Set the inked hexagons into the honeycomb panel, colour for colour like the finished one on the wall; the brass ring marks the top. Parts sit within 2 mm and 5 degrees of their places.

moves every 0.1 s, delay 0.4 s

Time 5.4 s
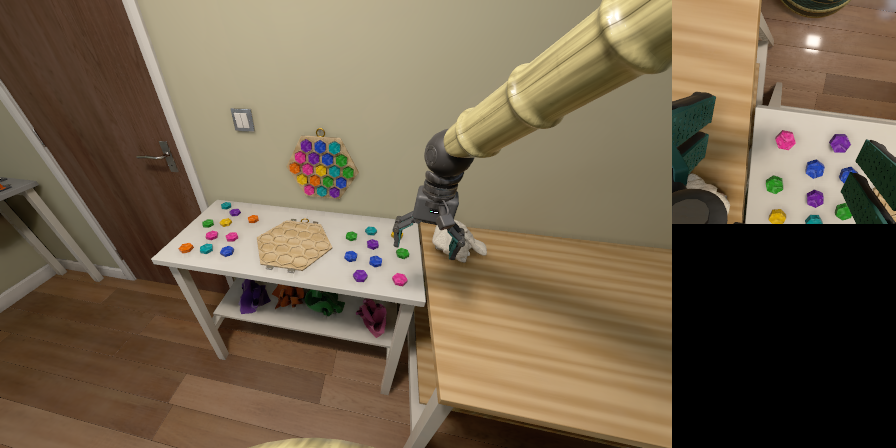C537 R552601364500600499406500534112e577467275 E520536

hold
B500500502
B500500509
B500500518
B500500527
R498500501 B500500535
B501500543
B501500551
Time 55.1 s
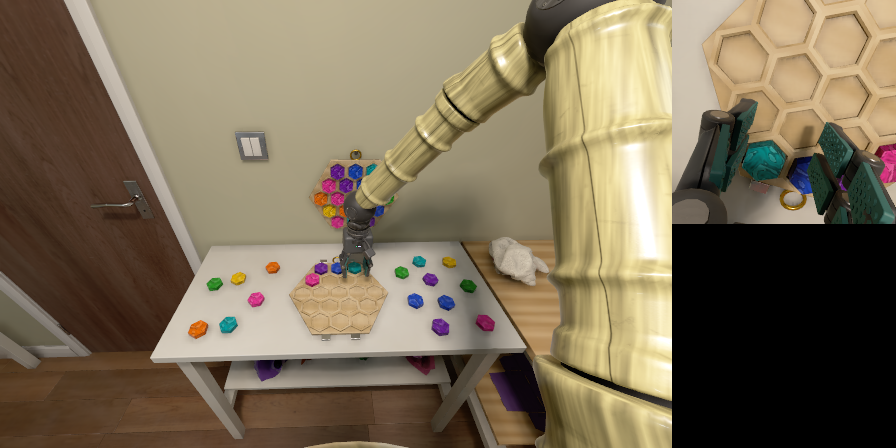C537 R518647390499600500401499489057e572494342 E487536

R555501501500498499500e542505484
R553502501500498499500
R551503501500498499500
R546504501500498499500e532508486
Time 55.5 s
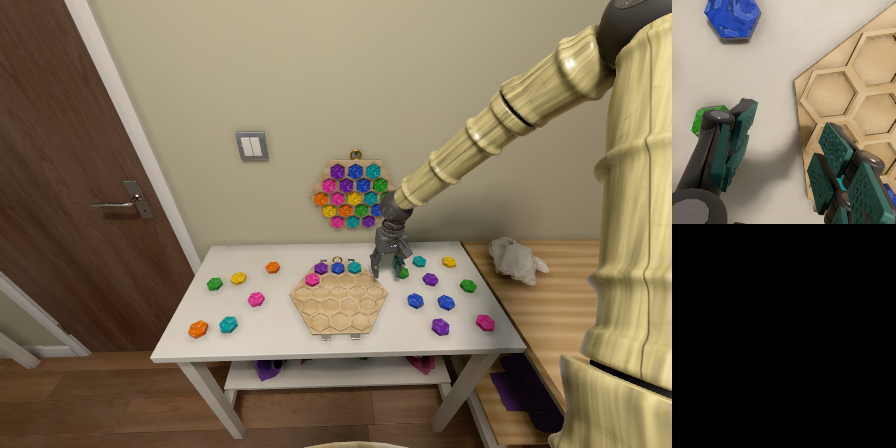C537 R542647391499600500401499486057e591494336 E487536

R537505501500498499500
R528506501500498499500
R517505500500498499500
R509504500
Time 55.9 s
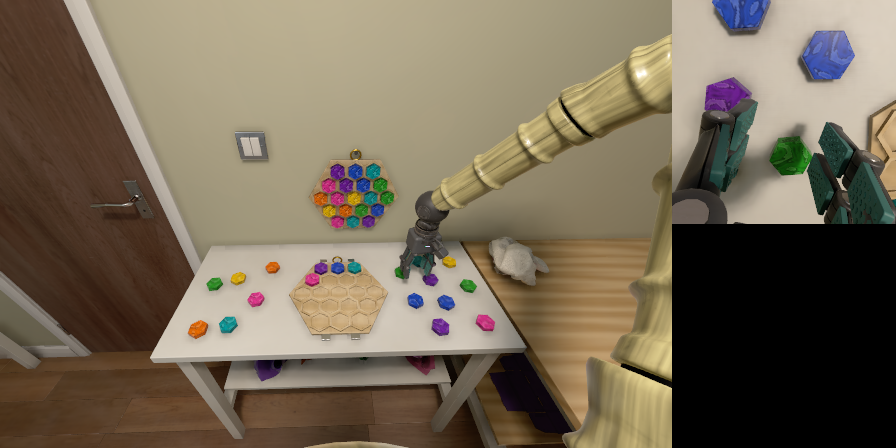C537 R565648391499600500401499483057e610497329 E487536

hold
hold
hold
hold
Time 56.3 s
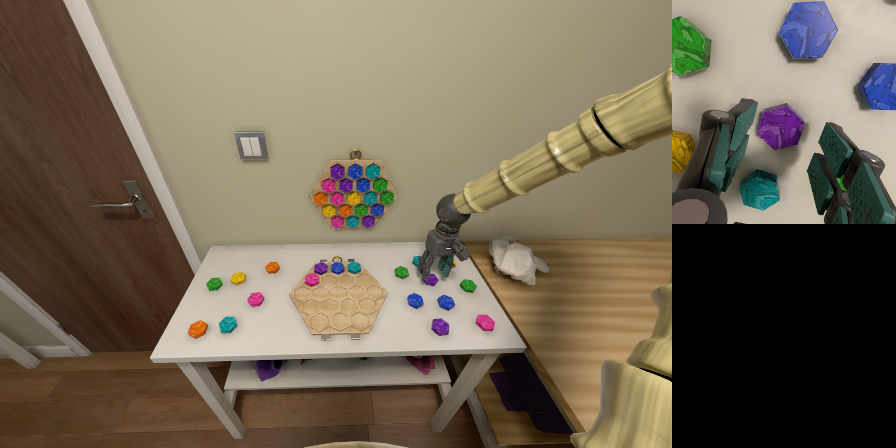C537 R578651392499600500402499480057e619501326 E487536

hold
R499500499
hold
hold
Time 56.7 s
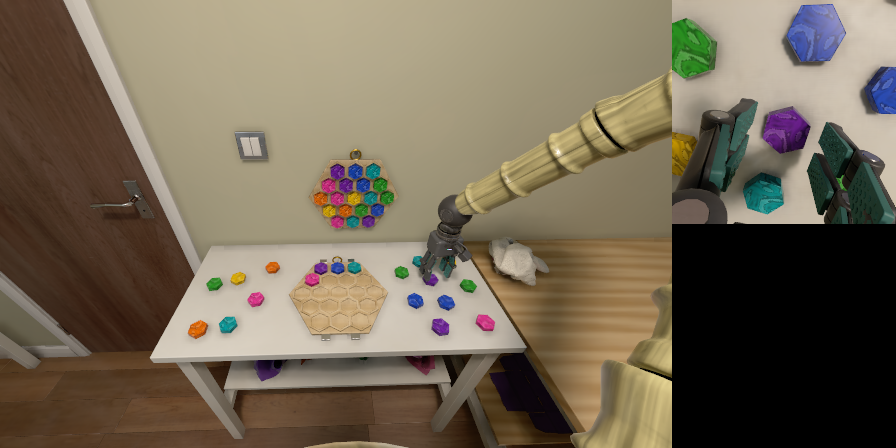C537 R579651392500600500402500480057e619501326 E487536

R498503500500499500500
R497507501
R497510501500498500500
R497511501
R498509500e501507506
R499506500e502505504
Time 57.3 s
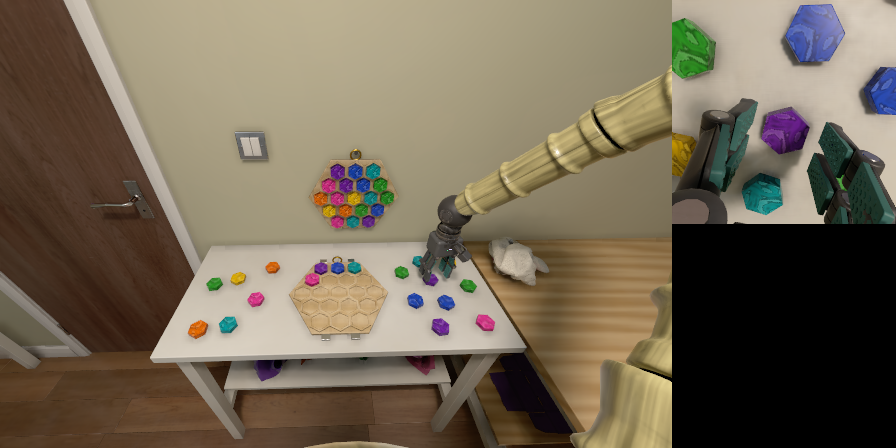C536 R578652392500600500402500479057e618501327 E487536

R500504499
hold
hold
R499500500500500500480
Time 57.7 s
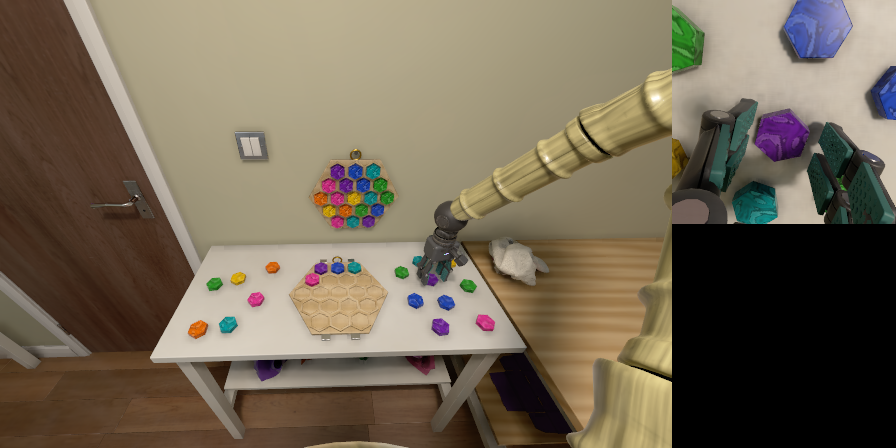C537 R577656392500600500403500477057e617504330 E487536

hold
hold
R500499500
hold
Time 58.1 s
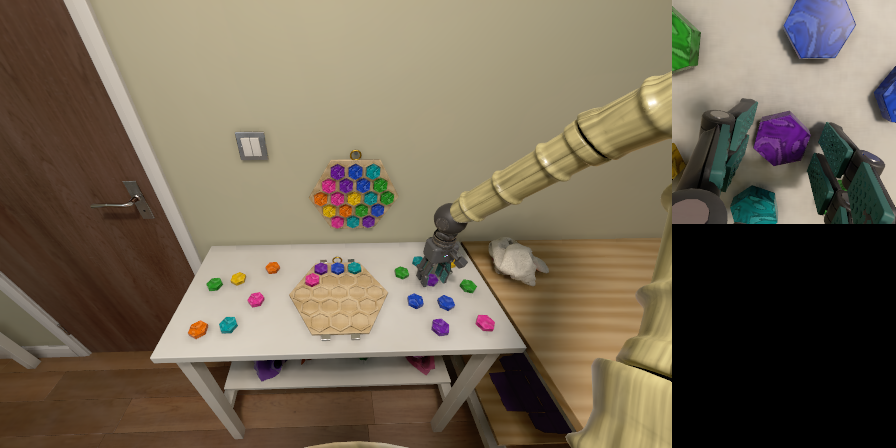C537 R578658392500600500403500477057e617505330 E487536

R500499500500500500492
hold
hold
R499495499
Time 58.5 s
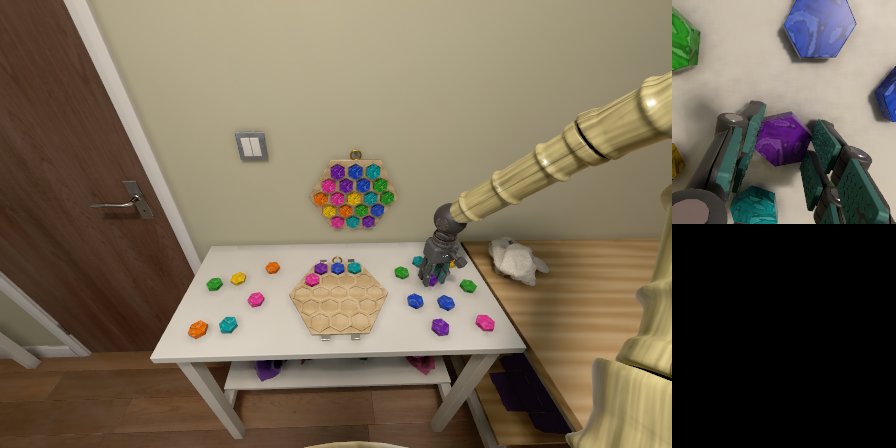C537 R578658392500600500403500477043e617505330 E487536

R499489499
R497484499
R493481500500501500500
R483481500500503500500
R472482500500503500500e484487499
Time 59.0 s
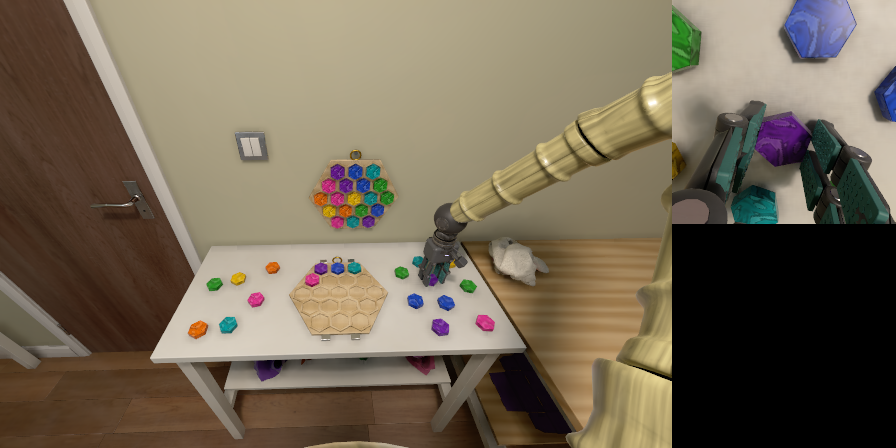C537 R578657392500600500403500477043e618505330 E487536

R460484499500503500500e476487505
R451487498500503500500e468488510
R447492499500503500500e462490514
R446497499e460493516
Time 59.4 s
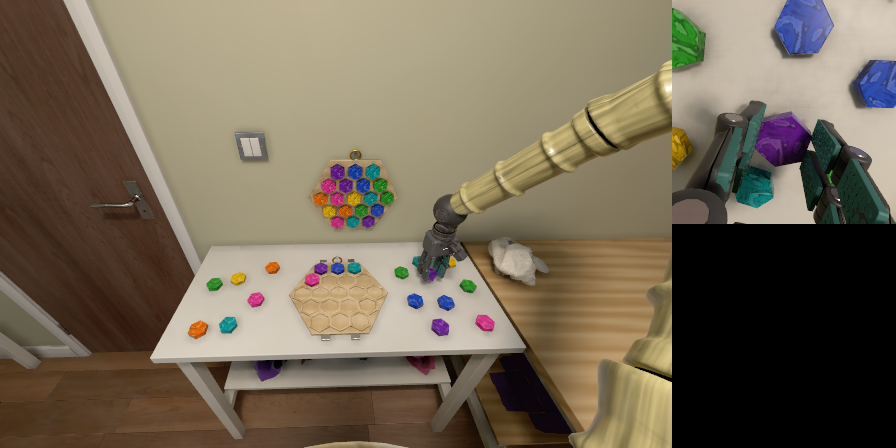C537 R574650392499600500402499479043e616500327 E487536

R447499499500502501500e460495516
R446499499500503501500e460497514
R447500499500503501500e461499513
R447499499500503501500e460499512
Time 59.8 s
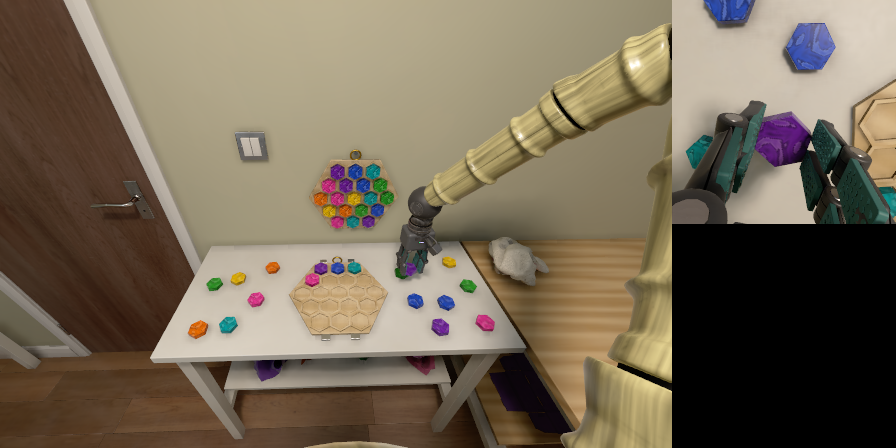C537 R555645391500600500401500484043e602494331 E487536

R447500498500503501500e460500511
R448501498500503500500e460501510
R449503499500503500500e460503510
R452503500500502501500e462504509
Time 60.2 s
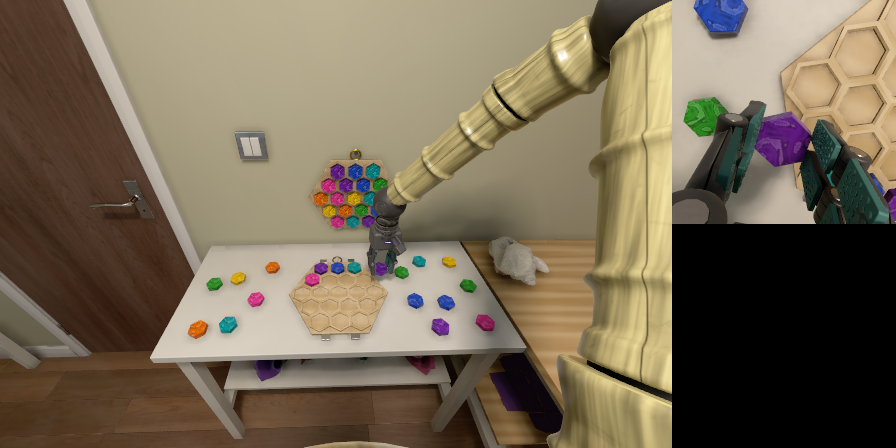C537 R532644391500600500401500488043e584492337 E487536

R460505499500502501500e469505507
R470505499501503501500e476505505
R481506499
R489505499500501500500
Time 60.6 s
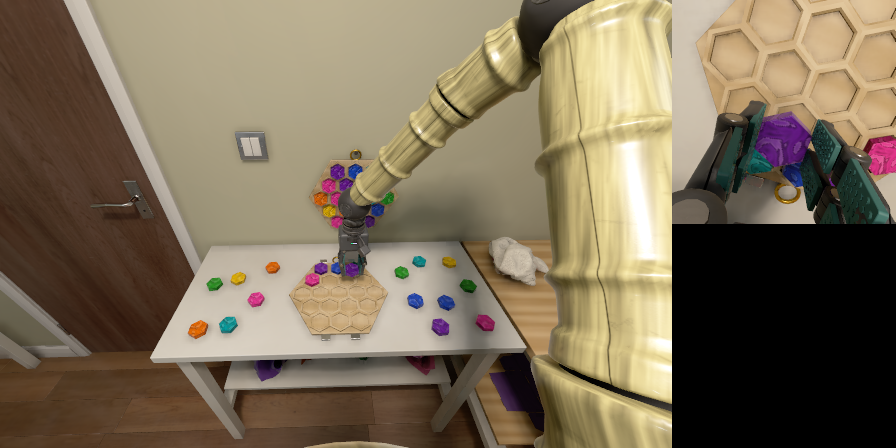C537 R509645390501600500400501492043e565493342 E487536

R495503500500501500500
hold
R500499500
hold
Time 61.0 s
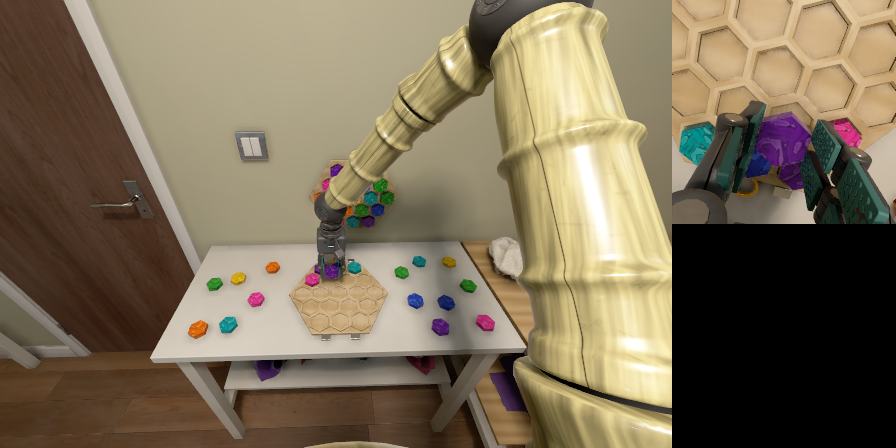C537 R496648390500600500400500496043e553495344 E487536

R500500500
R500504500
R501509499
R501512499
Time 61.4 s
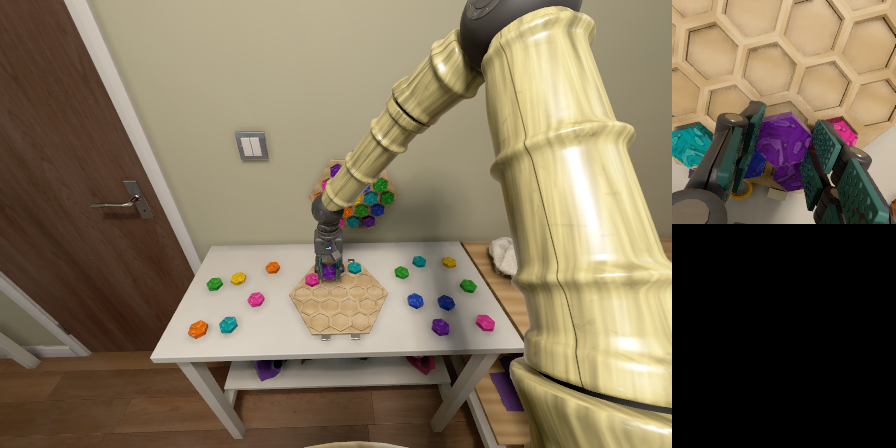C537 R494648390500600500400500497043e552495345 E487536

R500512499
R500510500
R500508500
R500506500
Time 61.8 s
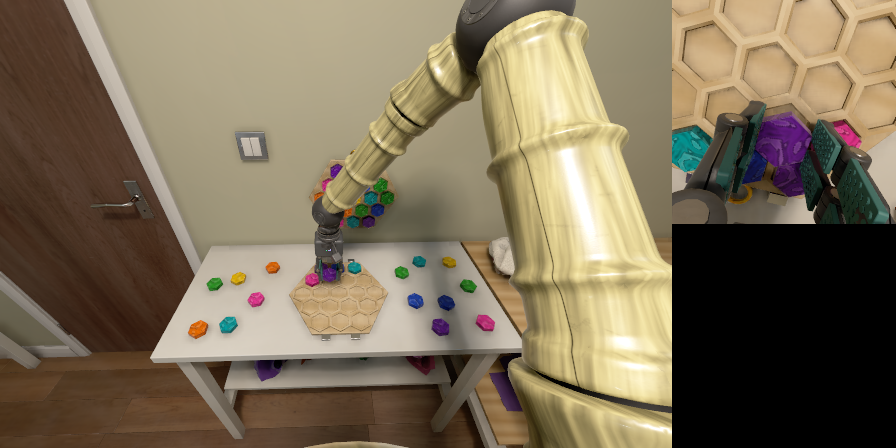C537 R495651390500600500400500496043e551496346 E487536

R500504500
hold
hold
R500500499500500500510
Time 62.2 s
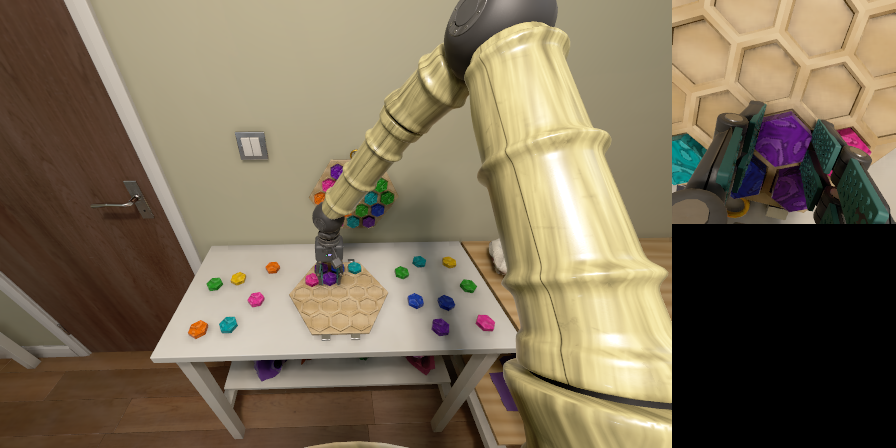C537 R495655390500600500400500496043e549499347 E487536

hold
R500499500
R499498500
R499494500
